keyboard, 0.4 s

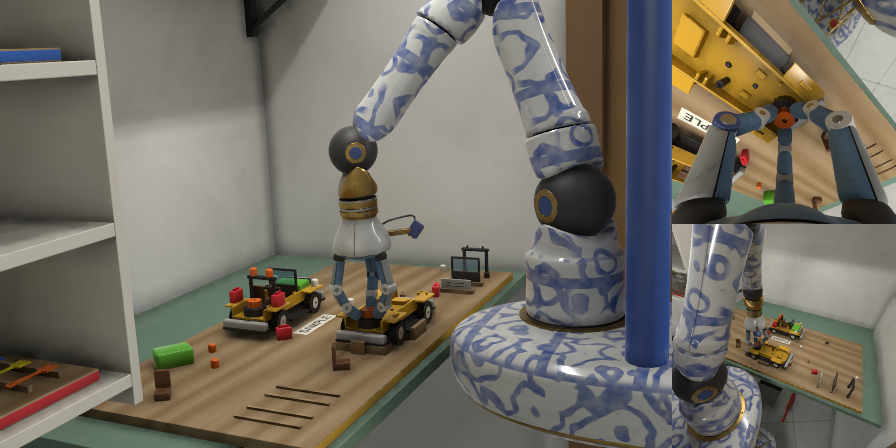R 27 396 1293, 4 100 1, -28 2 -96, 20, tips 0 -16 146, 16 7 146, -17 11 147. Base. Camera 471, -1 20 98, 100 6 0

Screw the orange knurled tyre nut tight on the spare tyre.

> a1 f1 i2 e46 j1 x15
